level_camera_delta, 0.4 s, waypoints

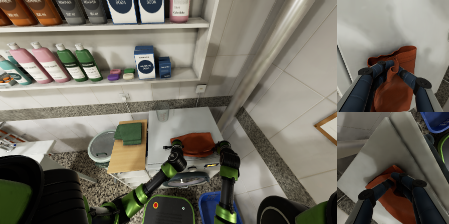R 334 759 337, 0 92 39, -43 35 -83, 0, tips 0 -3 146, 12 4 147, -12 7 148. L 59 756 349, 6 91 42, 2 -42 91, 0, tips 0 10 146, 12 -5 147, -12 -4 148. Base. Head 5 48. Camera 1674, 0 74 67, 100 0 0

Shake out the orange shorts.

R500509498500500500500t500533477i500475485m500471483 L500506497t500465477i500526485m500528483 B500500500
